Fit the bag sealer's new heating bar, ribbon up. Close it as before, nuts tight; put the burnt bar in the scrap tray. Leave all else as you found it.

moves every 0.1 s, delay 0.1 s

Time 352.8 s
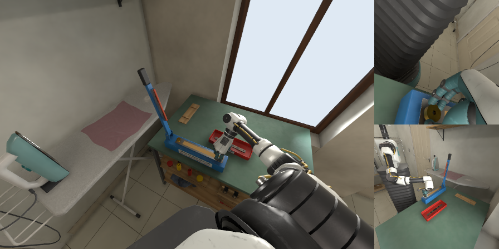C546 R542671357500600499428499431020t515528624i524563625m506564625r490540563l479540556e576605303 E467546

R499498500500547500500t500511497i499494498r500500497l500500498
R500498500501550500500t501513497i499493498m500493497r500500497l500500498
R500498500501549500500t501515496i499492498m500491497l500501498
R500498500501546500500r500501497l500501498
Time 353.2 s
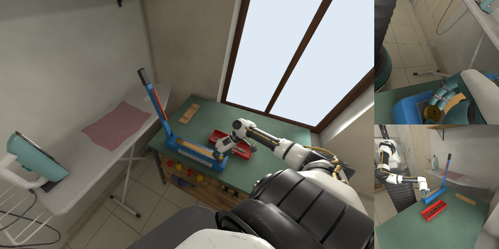C546 R542671357500600500402500482019t515529624i524563625m506564625r490540559l479540554e591593298 E467546

R500499500500542500500l500501498
R500499500501535500500m499490496
R500499501501530500500
R499499501501525500500t502514496r499501499l500501499
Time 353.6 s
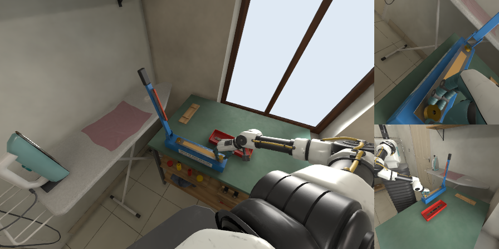C546 R542671357500600500406500534019t515529624i524563625m506564626r490541557l478541552e600576297 E467546

R499499500500524500500
R499499500500523500500
R499498500500525500500r500502499
R499498500501527500500
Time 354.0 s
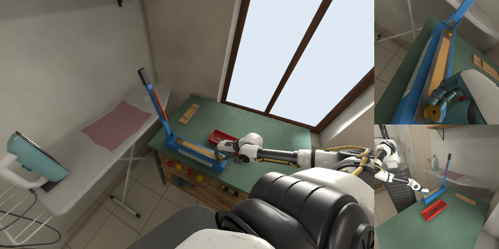C546 R542671357499600499421500561019t515529624i524563625m506564625r490541556l478542551e602577291 E467546

R499498500501530500500t500512497i498493498m500493497
R499499500501537500500t500514496i498492497m500492497
R499499500500545499500t500511497i499493498m500493497
R500498500500551499500t500510497i499494498
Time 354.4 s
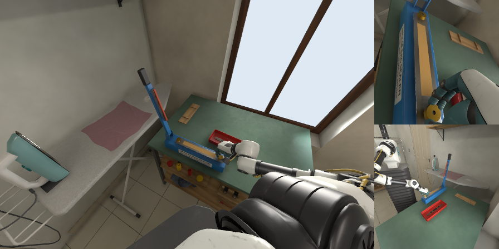C546 R542671357499600500453499588019t515529624i524563625m506564625r490543556l478542551e601588280 E467546

R500498500500553499500
R500499500501553500500
R500499500500553499500
R500498500500553499500m499494498
